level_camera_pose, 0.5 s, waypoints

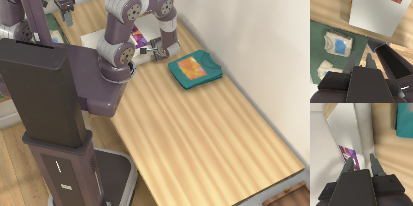R -15 1213 1299, -34 66 67, 30 75 -59, 50. L -378 1053 1309, 0 100 0, 54 0 -84, 32. Base. Camera 1313, 0 78 63, 100 0 0
R496803575466566567530575441050 L406763577500600500554500416032 B500500500

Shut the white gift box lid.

R498796571468572561533569435060
